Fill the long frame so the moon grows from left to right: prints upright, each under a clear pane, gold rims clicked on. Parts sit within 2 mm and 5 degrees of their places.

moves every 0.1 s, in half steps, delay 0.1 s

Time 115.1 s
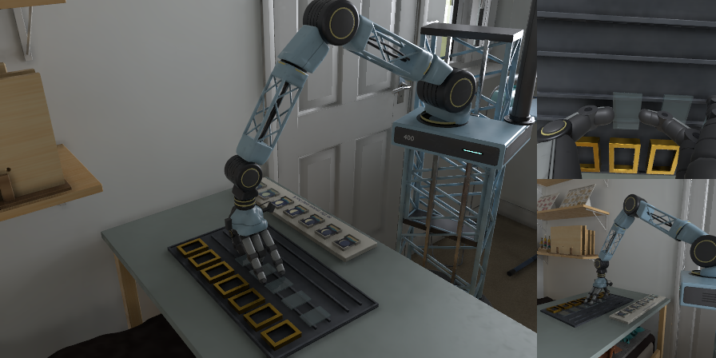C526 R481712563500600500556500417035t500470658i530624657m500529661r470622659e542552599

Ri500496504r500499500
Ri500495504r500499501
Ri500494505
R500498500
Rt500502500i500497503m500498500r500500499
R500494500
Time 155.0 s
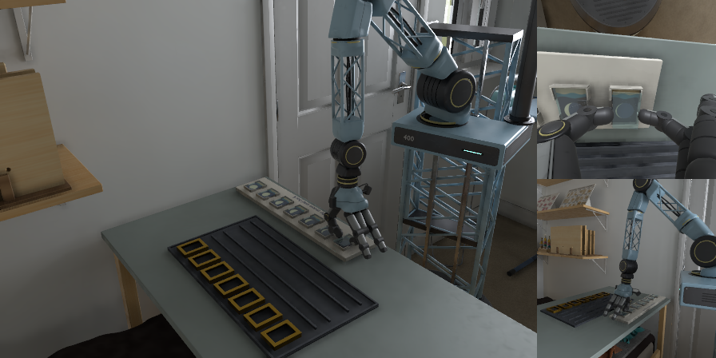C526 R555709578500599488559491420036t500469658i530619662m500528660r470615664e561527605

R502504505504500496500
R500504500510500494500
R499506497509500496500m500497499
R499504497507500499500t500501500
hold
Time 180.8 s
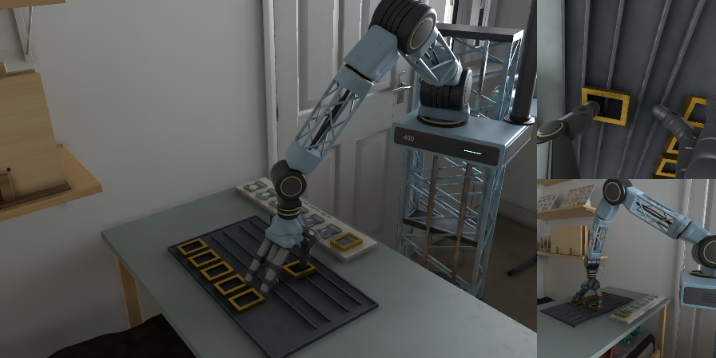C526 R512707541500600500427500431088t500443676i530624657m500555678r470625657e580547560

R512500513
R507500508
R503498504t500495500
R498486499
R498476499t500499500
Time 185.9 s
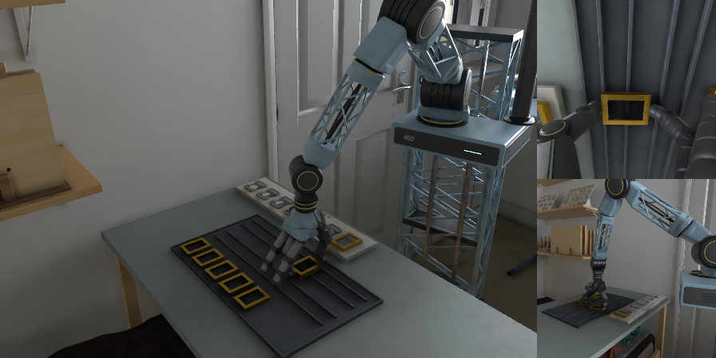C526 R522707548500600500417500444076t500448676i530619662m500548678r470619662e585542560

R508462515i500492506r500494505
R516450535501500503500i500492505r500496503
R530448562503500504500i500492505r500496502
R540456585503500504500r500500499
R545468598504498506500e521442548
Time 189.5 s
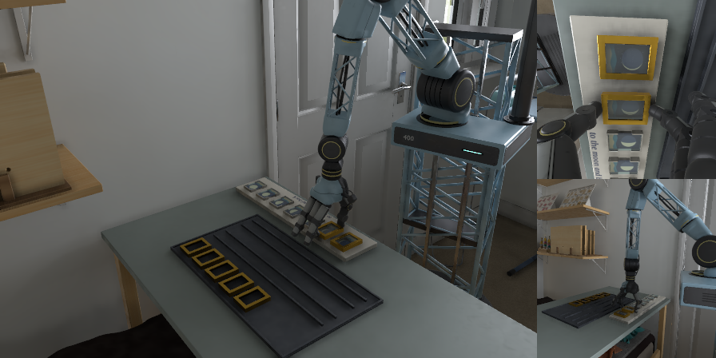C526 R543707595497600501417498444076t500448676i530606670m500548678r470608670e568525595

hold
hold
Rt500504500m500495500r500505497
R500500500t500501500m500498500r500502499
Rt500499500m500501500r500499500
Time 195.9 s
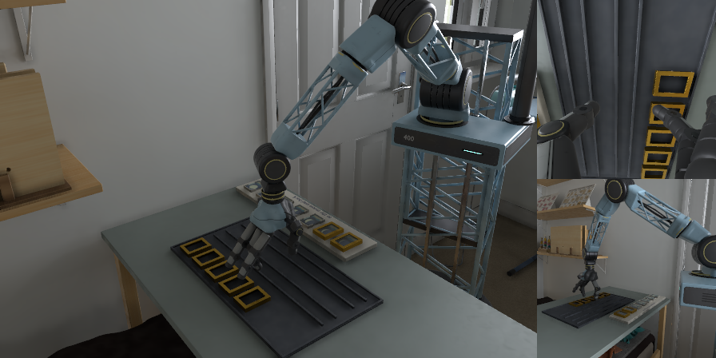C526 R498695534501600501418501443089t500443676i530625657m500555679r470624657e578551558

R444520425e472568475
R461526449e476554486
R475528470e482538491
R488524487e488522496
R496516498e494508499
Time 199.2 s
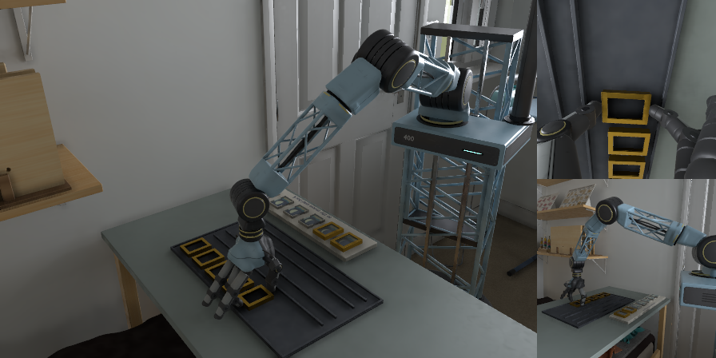C526 R487710519500600500419500442078t500447676i530625657m500548677r470624657e570569553

R500496500t500506500i500493506m500493501r500493506
R500490500i500492506r500492506
R504472509i500492506r500492506
R513446527i500492506r500492506
R528430556501500503500i500493505r500492505
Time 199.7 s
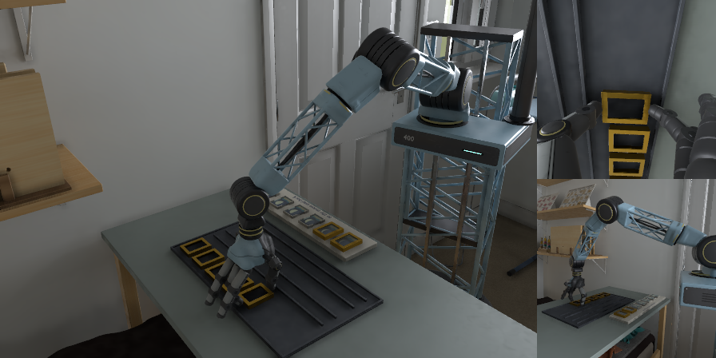C526 R487706521500600500419500441076t500448676i530615665m500547678r470614665e572563555

R542430586i500492505r500493505e541406529
R552446606503500504500
R558464616
R560480622504500502500
R559492623504500502500
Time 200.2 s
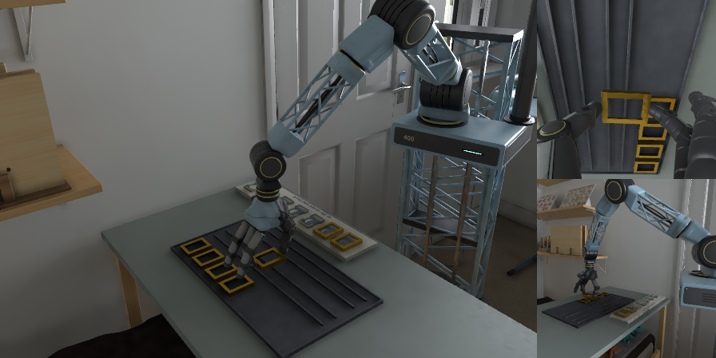C526 R498693542497600500419498442076t500448676i530606670m500547678r470607671e580543563

R559498623504500502500
R561500624504502502500e510448547
R562500622503500504500
R560500622504500504500
R560500622
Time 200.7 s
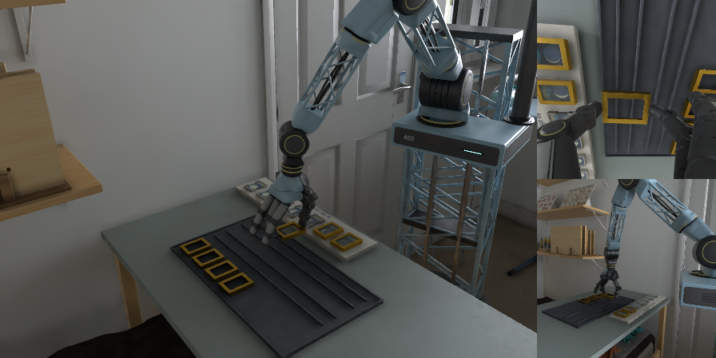C526 R515692578493600502419495441076t500448676i530606670m500547678r470606671e582524581

R560504622504500502500
R557510615
R550514601504500502500
R539520578e469492554
R526524551e467504539
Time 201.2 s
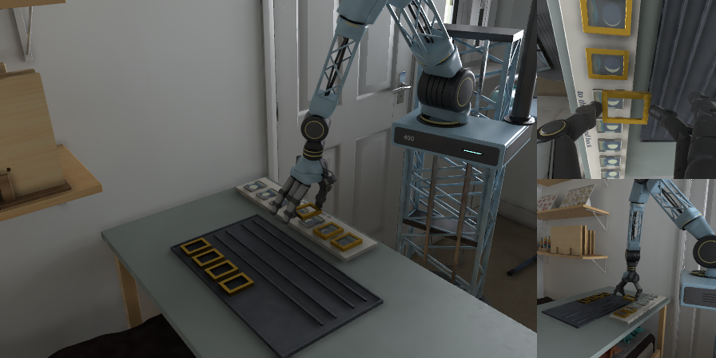C526 R529694607490599504419494441076t500448676i530606670m500547678r470606671e575517601

R513524527e470510525
R504522511500502500500e474512512
R502516501
hold
hold
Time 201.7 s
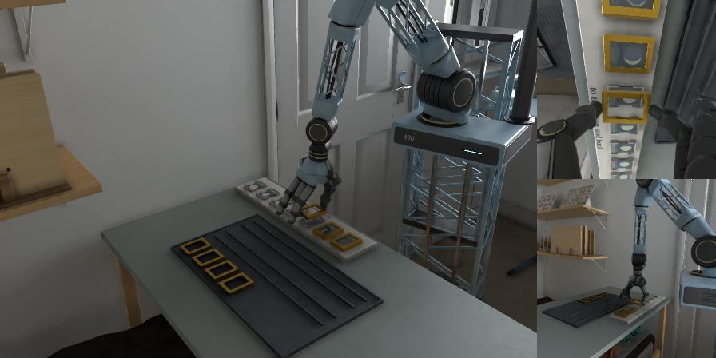C526 R531700612490599504419494442076t500448676i530606671m500547678r470606671e569519605

hold
hold
hold
R503514499
R504526497
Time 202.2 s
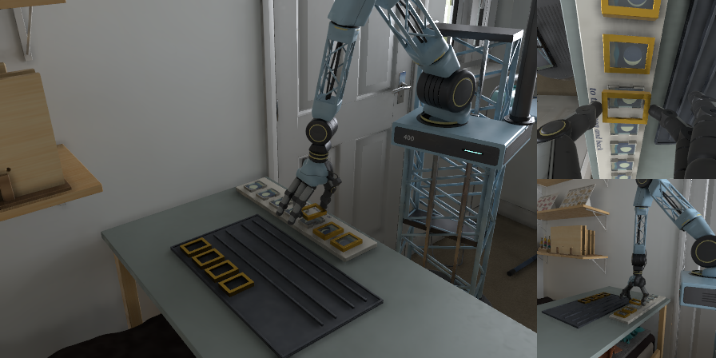C526 R532700612490599504419494442076t500448676i530606671m500547678r470606671e568520606

R502526496
R501516498
R498506499
R495502502
R492504503498500495500
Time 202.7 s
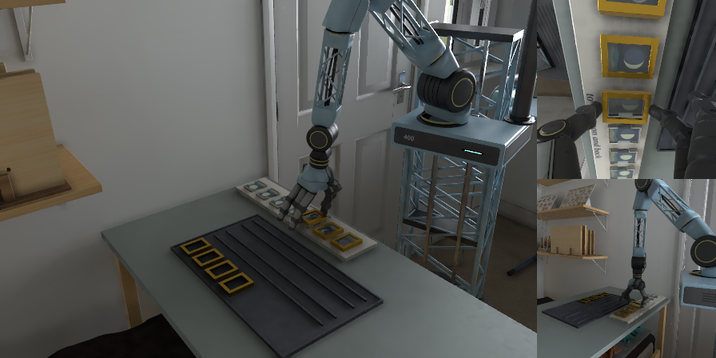C526 R531704612490599504419494442076t500448676i530606671m500547678r470606671e564523607

R496506503496500491500
R496508503495500488500
R497508501495500488500
R500508500
R502508501
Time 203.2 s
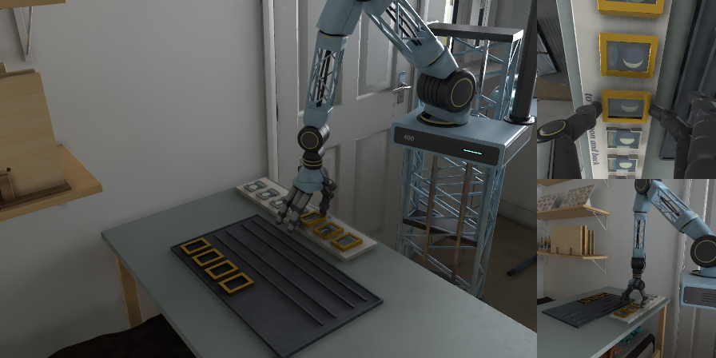C526 R531706612498600501419499442076t500448676i530606671m500547678r470606671e560525608

hold
hold
hold
Rt500502500m500496500
Rt500500499m500499500
Rt500499500m500501500
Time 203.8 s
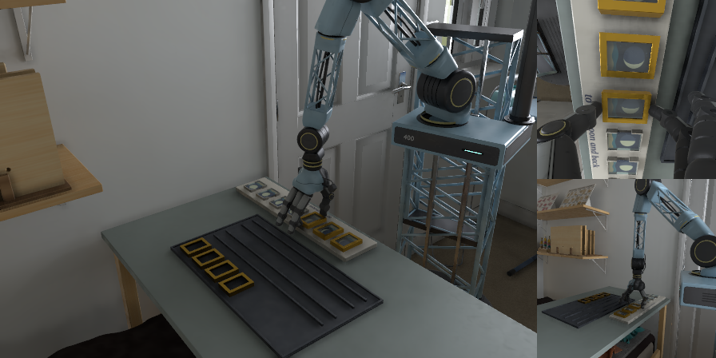C526 R531707612498600501418499442076t500448676i530606671m500548678r470606671e560526608

Rt500499500
Rt500499500m500501500
Rt500498500m500501500
Rt500497500m500503500
hold
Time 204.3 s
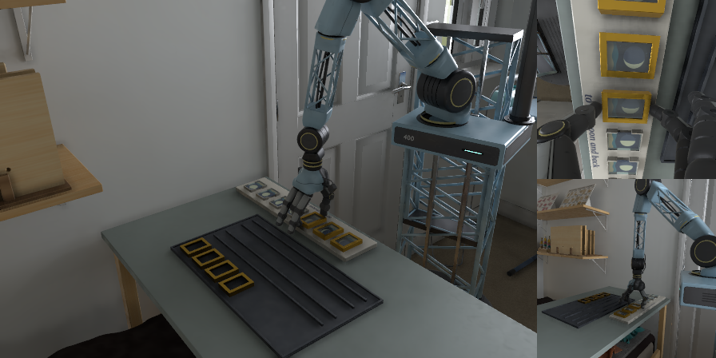C526 R531707612498600501418499442080t500446676i530606671m500549678r470606671e560526608

Rt500499500i500505497m500503500r500505497
Ri500512492r500511492
R500496500i500514491r500513491
R500490500i500512491r500512491
R500486500i500508493r500509493
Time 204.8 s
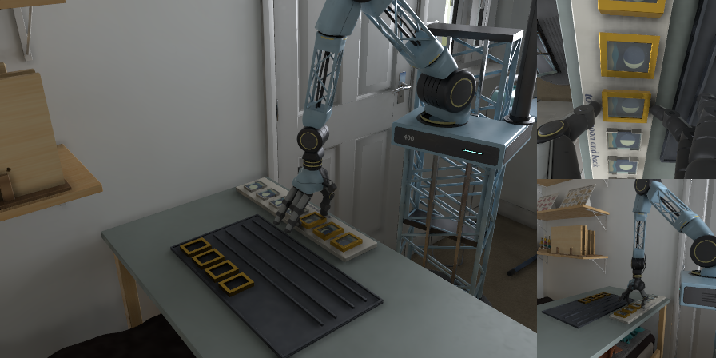C526 R531706612498600501418499442084t500444676i530620661m500552678r470619662e561525608

R500484500
R500486500i500505496r500503497
Ri500508493
Ri500505496r500502498
Ri500504496r500504496
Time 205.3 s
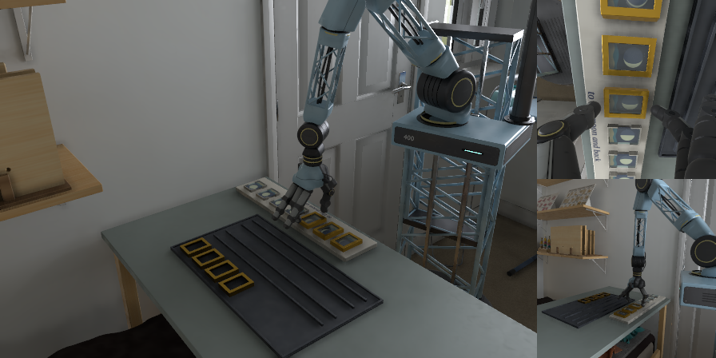C526 R531703612498600501418499442084t500444676i530623659m500552678r470622660e563523607

Ri500501499
R500500500499500497500t500504500m500497500r500503497
R498502499t500507500m500493498
R496504498499500497500t500510495m500490493
R498504499t500512489m500489488
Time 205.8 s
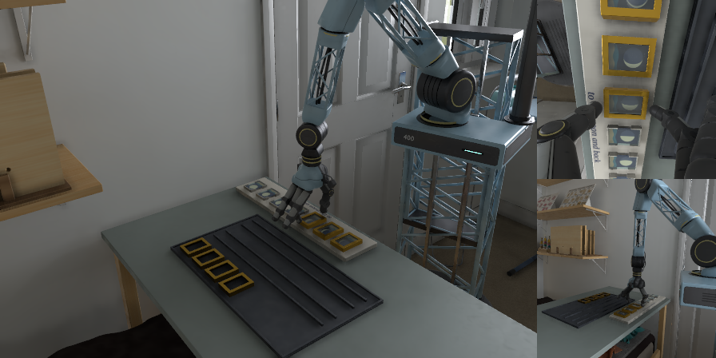C526 R531704612500600500418500442072t500450675i530625657m500546676r470621660e562524607

R499504502t500512485m500493491
R499504502t500506491m500496493
R498504499t500502495m500497494
R499504497m500497495
R500504500t500500499
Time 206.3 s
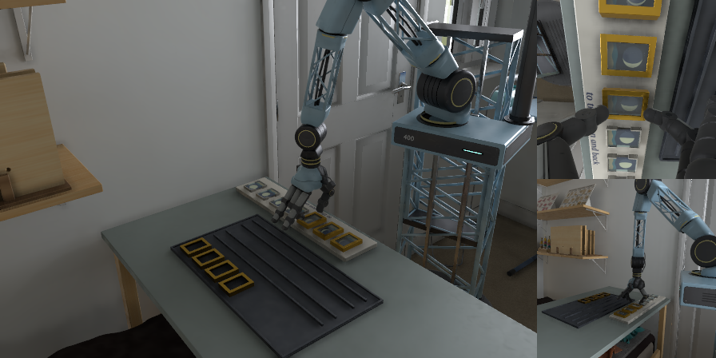C526 R530705612500600500418500442051t500461662i530625657m500536663r470621660e561525607

R502506501t500501498
R502508501t500501502i500499501m500498499r500503497
R500510500t500500503i500495504m500496498r500500499
R500512500t500500499i500499500m500501500r500504496
R500516500t500500498i500501499
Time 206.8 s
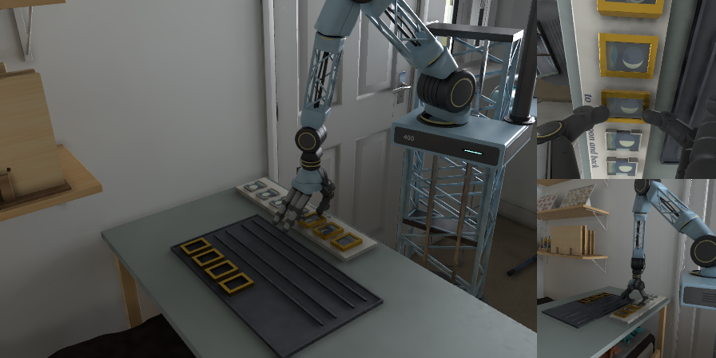C526 R530707612500600500418500442048t500462662i530622659m500533661r470618663e559526608

R500520500r500509492
R500524500t500500499r500505496
R500530500r500505496
R500538500
R500538500m500502504r500501499
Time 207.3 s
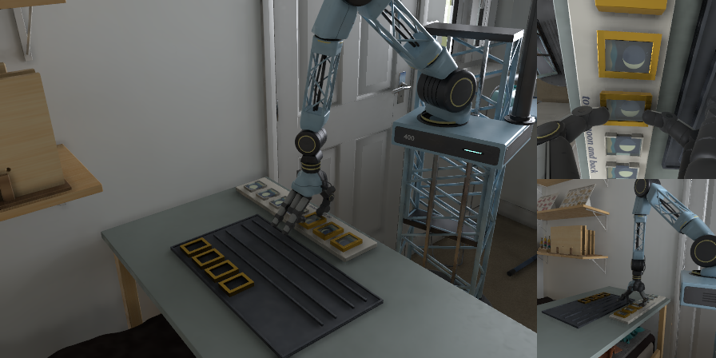C526 R531710612500600500418500442049t500462656i530625657m500534657r470624658e557528609

Rm500501504
R501536498t500501504m500501505
Rt500502505m500501506
Rt500502506
R500524500t500498512m500507514
R498504499t500493516m500512520
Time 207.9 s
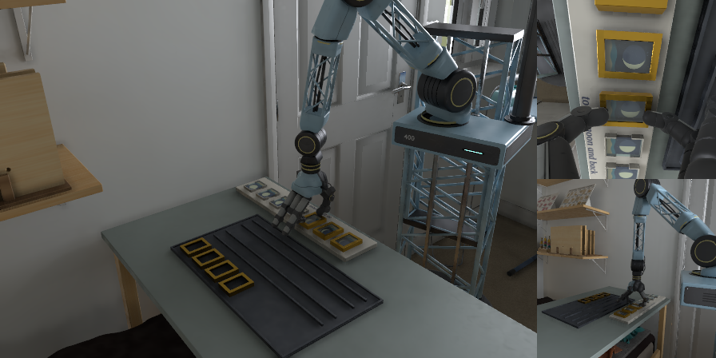C526 R531710612500600500418500442049t500462655i530625657m500535657r470623658e557528608

R498484499t500492518m500513522
R500472500t500490516m500516520
R497466492t500487510m500527514
R481464475t500488504m500532507
R465466454t500491500m500517499
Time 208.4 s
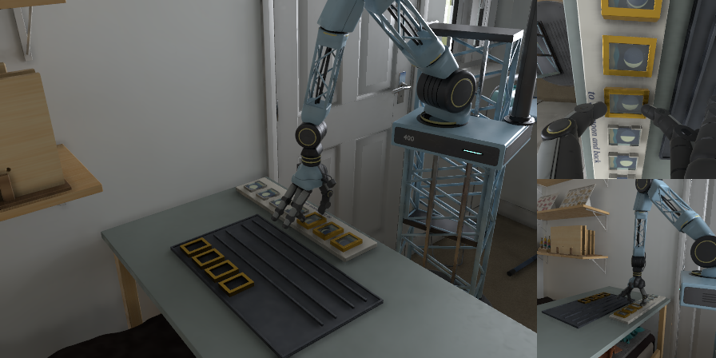C526 R530702611500600500418500442074t500451677i530625657m500549683r470623658e566522605

R448470429t500494498m500503496
R435476412t500497498m500497496e531518419
R428486402m500497497e522530419
R427492399e511538429
R427498401e502542438
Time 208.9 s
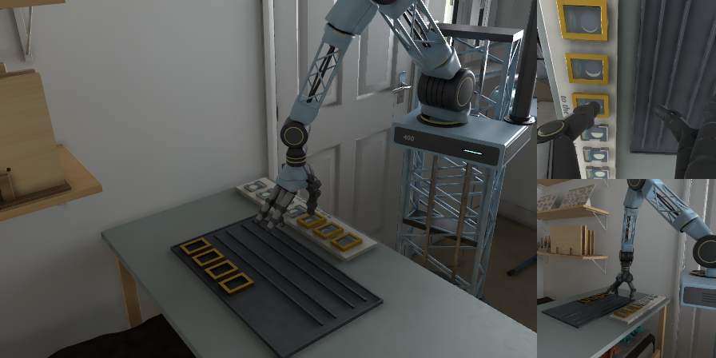C526 R515695590500600500418500442089t500443676i530625657m500556679r470623658e572527586

R427500401e497546443
R427502401e493550447
R425502400e489552450
R427502399e487556454
R427504399e483560458
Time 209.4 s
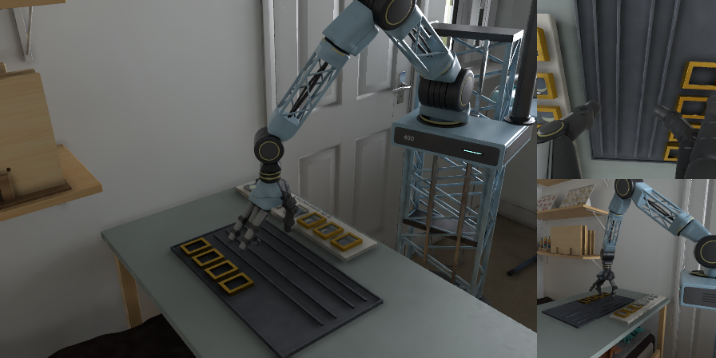C526 R496695563501600501418501442089t500443676i530625657m500556678r470623658e571541572

R427506401e479566461
R430510407e477568466
R438518418e476568472
R453522437e477558479
R469526460e481544488
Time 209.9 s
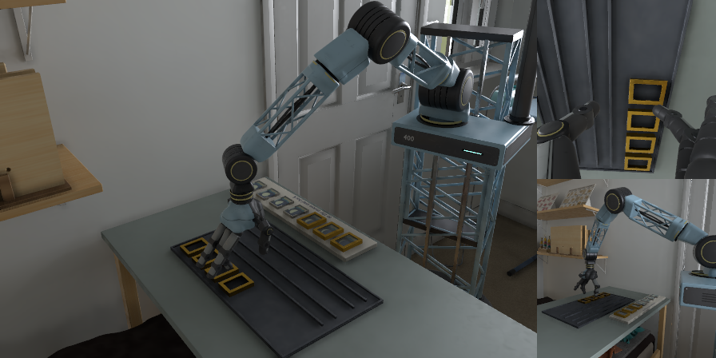C526 R478698539501600501419501442089t500443676i530625657m500556678r470623658e565559563

R484526479e487528494
R495522493
R498510499
R501506503
hold
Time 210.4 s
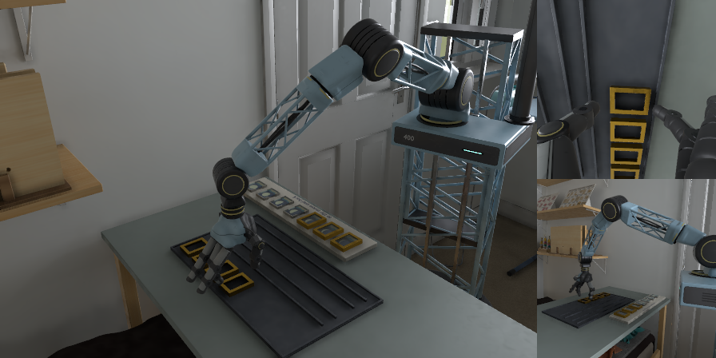C526 R475703535500600500418500442089t500443676i530625657m500556678r470623658e563564562

hold
hold
hold
R496516498
R494530495
R496532498
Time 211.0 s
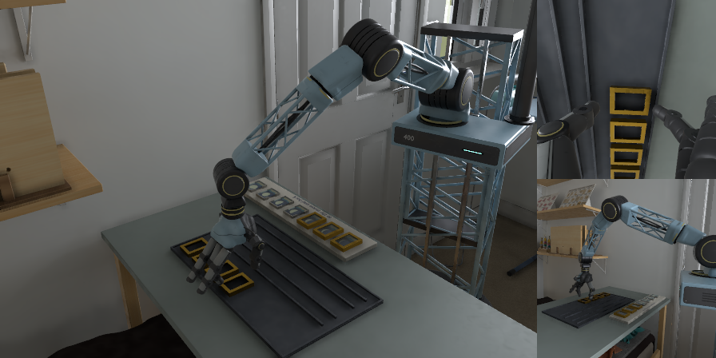C526 R475705535500600500418500442089t500443676i530625657m500556678r470623658e562566561

R502518501
R506508505
R506506505
R504508502
R502508501
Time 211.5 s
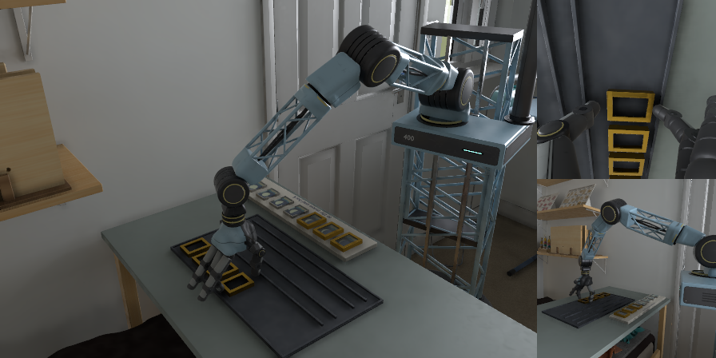C526 R475709535500600500418500442089t500443676i530625657m500556678r470623658e561567561

hold
R500502500
hold
hold
Rt500503500m500497500
Rt500504500m500495500
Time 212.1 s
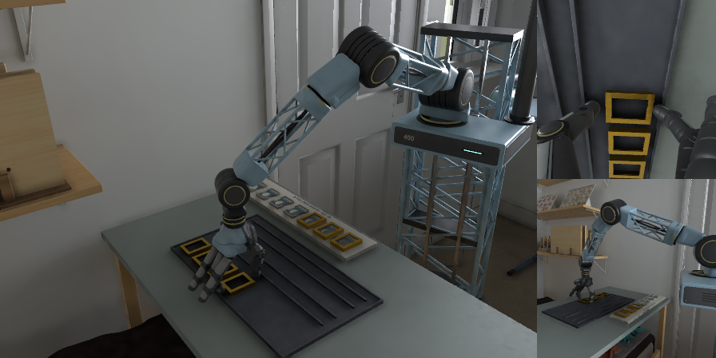C526 R475710535500600500418500442089t500443676i530625657m500555678r470623658e561568561

Rt500504500
Rt500504500m500495500
Rt500504500m500495500
Rt500505500m500495499
Rt500500499m500498499
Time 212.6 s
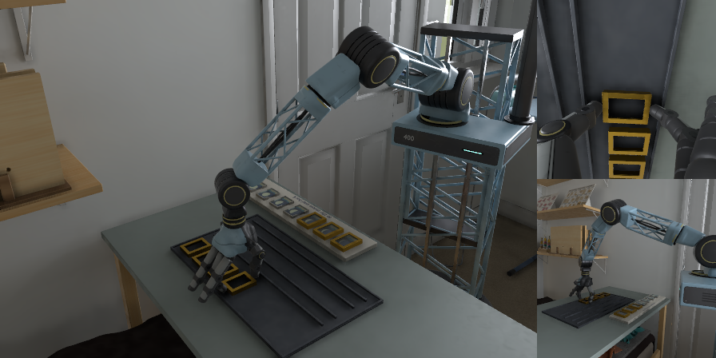C526 R475710535500600500418500442078t500448676i530625657m500549678r470623658e561568561

Rt500502500i500498502m500496500r500500499
Rt500503500i500493506m500494500r500497503
Rt500506500m500492500r500495505
R500496500i500493506r500495504
R500492500i500492506r500495504
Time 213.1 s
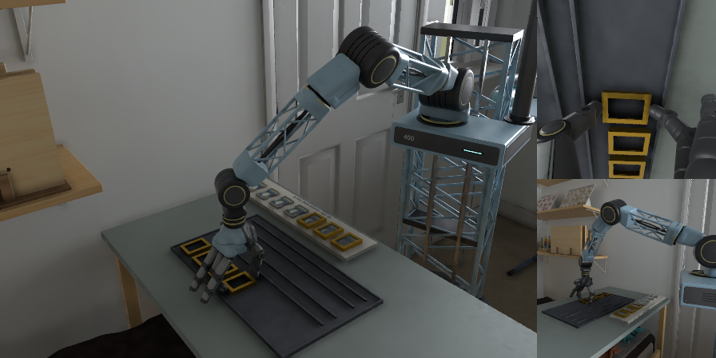C526 R475710535500600500418500442076t500448676i530619662m500548678r470619662e561568561

R504472509
R513444524i500496503r500499500
R524428550499498502500i500496503
R536430576501498503500e535412529
R545446594503500504500e536416531
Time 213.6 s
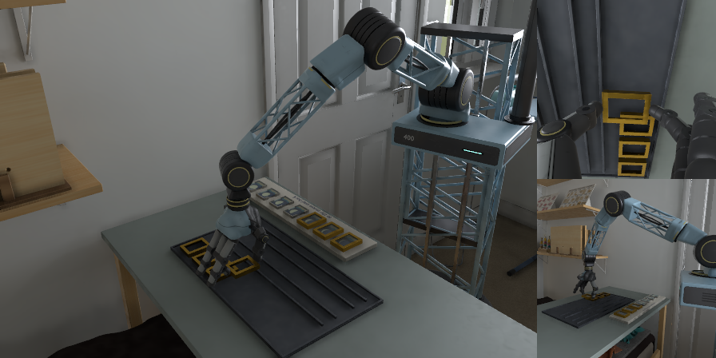C526 R480697545499600500419499441076t500448676i530611668m500548678r470609669e566553566

R549462603i500499500r500505497e530424538
R551480608504502502500
R550492610
R554498607504500502500i500497502
R553500609
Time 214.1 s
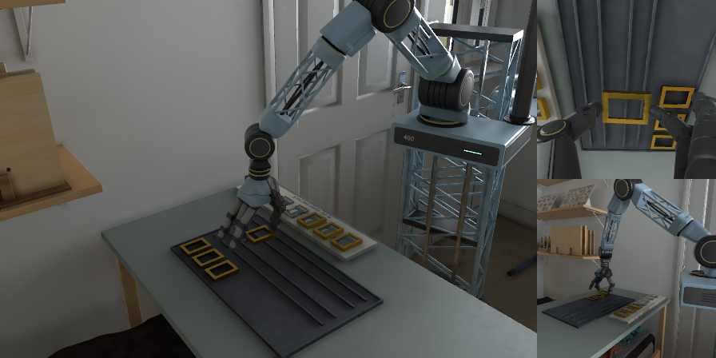C526 R492692570496600501419497442076t500448676i530610668m500548678r470613667e571538575

R553500609503500504500i500496502r500499501
R550500610e502460550
R551500608504500502500
R552500606504500502500r500500499
R552500606
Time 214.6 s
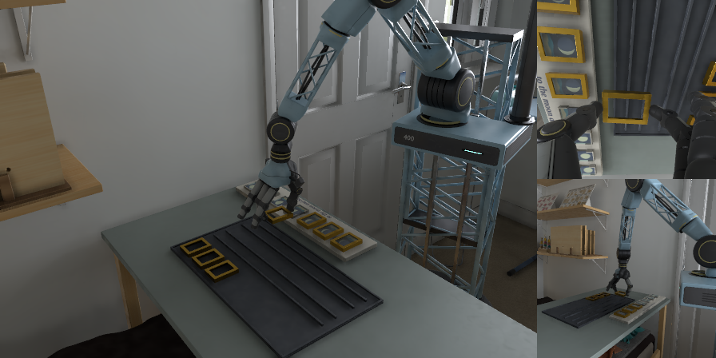C526 R506692601492600503419495441076t500448676i530605671m500548678r470612667e571524593

R553502609501500503500
R549508603503500504500r500495503
R542514590r500493505
R533520568
R522524545
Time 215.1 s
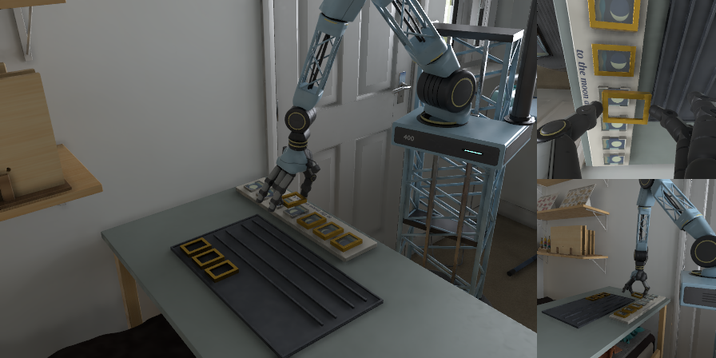C526 R518694626490599504419494441076t500448676i530605671m500548678r470607670e566518614

R513524524
R505522507
R500516500
hold
hold
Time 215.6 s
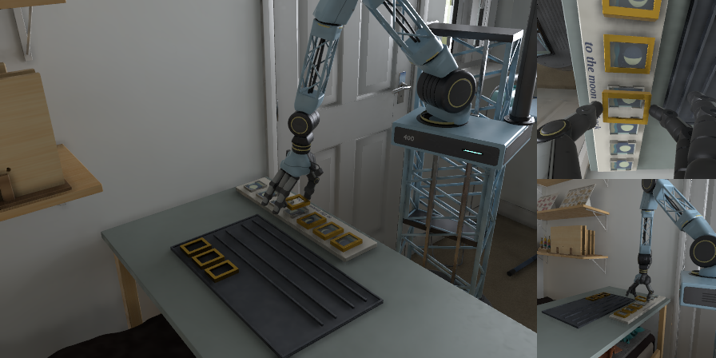C526 R519699629490599504419494441076t500448676i530605671m500548678r470606671e561521618

hold
hold
hold
R505514498499502502500
R508526497
R507526499
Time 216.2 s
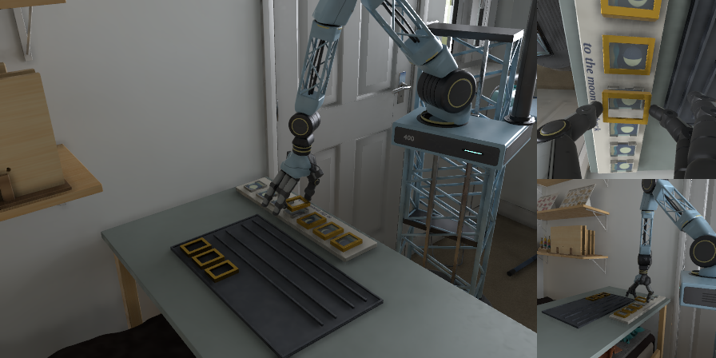C526 R520702629489599504419494442076t500448676i530605671m500548678r470606671e559522620

R500516500
R498508499
R493504501
R493504501498500495500
R495504502498500490500
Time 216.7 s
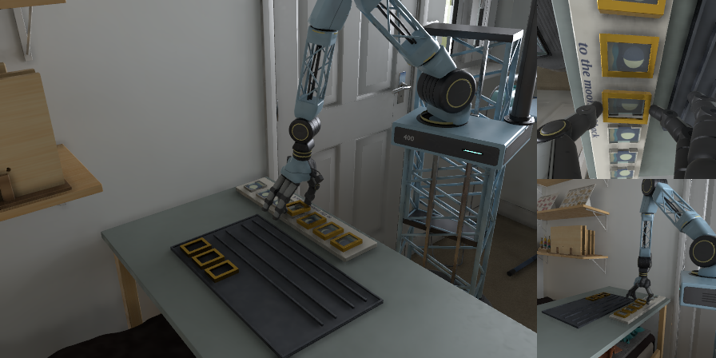C526 R519705629491600504419495442076t500448676i530605671m500548678r470606671e556525620

R497506501497500487500
R499508502496500489500e488514487
R502510501497500492500e489512495
R500508500e491508500
R500504500e497504501
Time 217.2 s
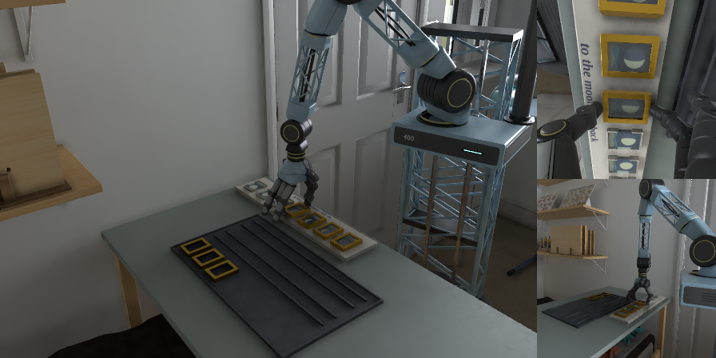C526 R519707629499600502418500442076t500448676i530605671m500548678r470606671e554528618

Re499502502
hold
hold
Rt500504500m500495500
Rt500501500m500498500
Rt500499500m500501500
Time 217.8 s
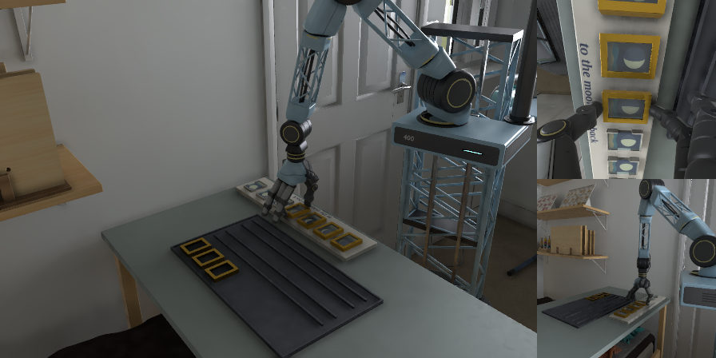C526 R519707629499600502418500442076t500448676i530605671m500548678r470606671e554528618

hold
Rt500499500m500501500
Rt500498500m500501500
Rt500496500m500503500
hold
Rt500498500i500505497m500503500r500505497
Ri500512492r500512492
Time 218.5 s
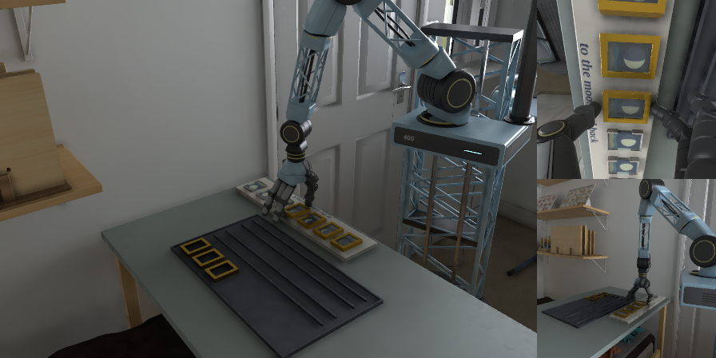C526 R519707629499600502418500442084t500444676i530606670m500552678r470606671e554528618

R500498500i500515490m500501500r500514490
R500494500i500512491r500511491
R502488501i500509493r500508493
R502484501r500506495
R500484500
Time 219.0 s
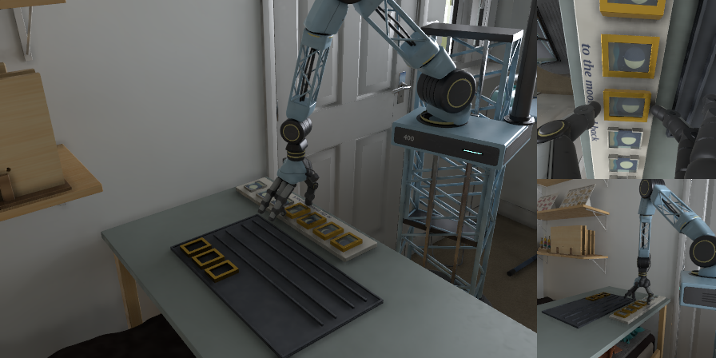C526 R519705629499600501418500442085t500444676i530623658m500553678r470622659e556526618

Rr500502498
Ri500501499
R500500500
Rr500504496
Rt500502500m500498500r500504496
R498500499498500499500t500505500m500495500
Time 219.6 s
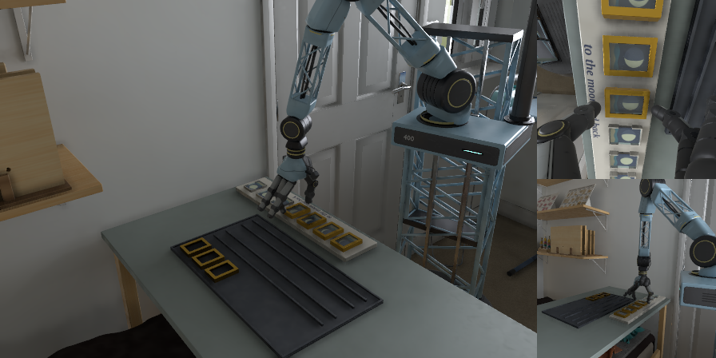C526 R519704629499600502418500442085t500444676i530625657m500553678r470621660e556525617

R496502498496500498500t500508497m500491496
R496504498t500511492m500489491
R500504500t500512487m500489486
R502504501t500510487m500495492
R502504501t500505493m500496493
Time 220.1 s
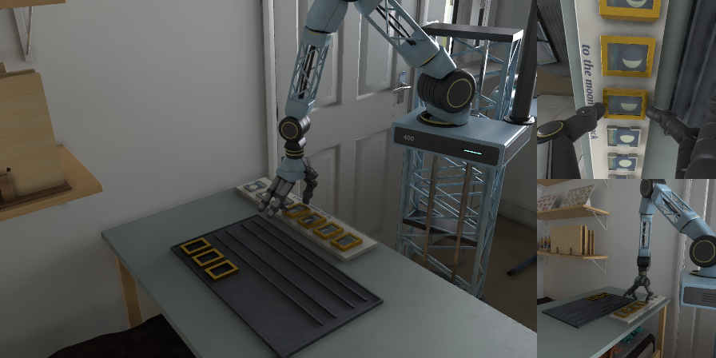C526 R519704628500600500418500442060t500456670i530625657m500540670r470620661e555526619

R500504500t500501497m500498496
R500504500t500500499m500498496
R500506500t500500498
R500508500t500501500m500499499
R500508500t500500504i500495504m500496499r500502498
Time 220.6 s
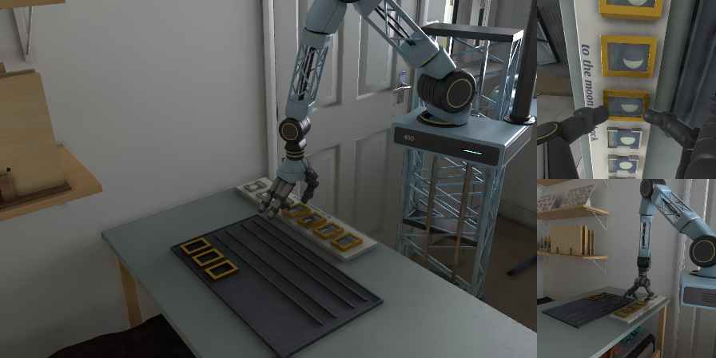C526 R519706629500600500418500442050t500462660i530625657m500535662r470620661e554527620

R500510500t500500499i500500501m500501500r500505496
R500514500m500501500r500503497
R500518500
R500520500t500500499r500505496
R500528500r500505496
